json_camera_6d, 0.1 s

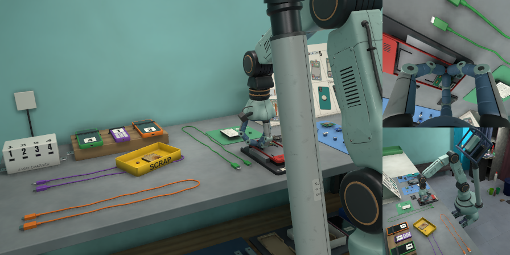R 205 56 1092, 5 95 32, -34 -28 90, 6, tips 0 -11 132, 9 6 132, -10 6 132. Base. Camera 440, -6 -95 -32
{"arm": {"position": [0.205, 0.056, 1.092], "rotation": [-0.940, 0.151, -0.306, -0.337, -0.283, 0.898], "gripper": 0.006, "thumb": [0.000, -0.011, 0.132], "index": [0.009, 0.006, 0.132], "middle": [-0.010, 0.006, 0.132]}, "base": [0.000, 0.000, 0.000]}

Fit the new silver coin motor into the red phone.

{"arm": {"position": [0.205, 0.057, 1.093], "rotation": [-0.940, 0.151, -0.306, -0.338, -0.284, 0.897], "gripper": 0.009, "thumb": [0.000, -0.013, 0.132], "index": [0.011, 0.006, 0.132], "middle": [-0.012, 0.007, 0.132]}, "base": [0.000, 0.000, 0.000]}
